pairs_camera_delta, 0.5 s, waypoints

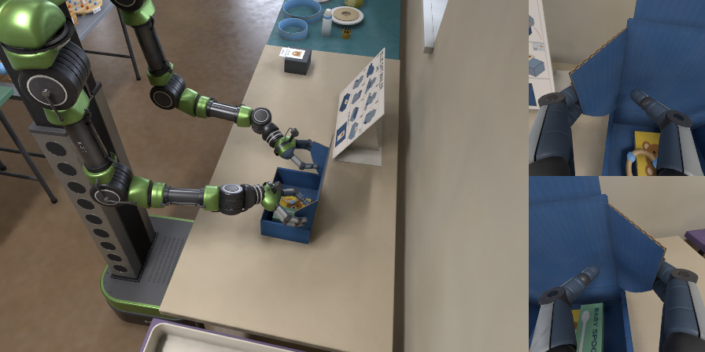R 123 112 1327, 90 42 8, -28 73 -63, 51, tips 0 -34 146, 12 33 147, -12 34 147. L 179 -56 1472, 92 38 12, -22 74 -64, 42, tips 0 28 145, 12 -30 146, -12 -32 147. Base. Camera 1243, -1 -66 -75

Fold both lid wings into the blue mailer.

R: position x=-15 y=-13 z=+12 rotation rx=-0.4 ry=-4.1 rz=-6.6 grip=-2 thumb thumb_x=+0 thumb_y=+0 thumb_z=+0 index index_x=+0 index_y=-1 index_z=+0 middle middle_x=+0 middle_y=-4 middle_z=-1 | L: position x=-23 y=+6 z=-5 rotation rx=-0.3 ry=+6.1 rz=+5.0 grip=+8 thumb thumb_x=+0 thumb_y=+6 thumb_z=+1 index index_x=+0 index_y=-3 index_z=+0 middle middle_x=+0 middle_y=+0 middle_z=+0 | base forward=+0 left=+0 turn_left=+0.0
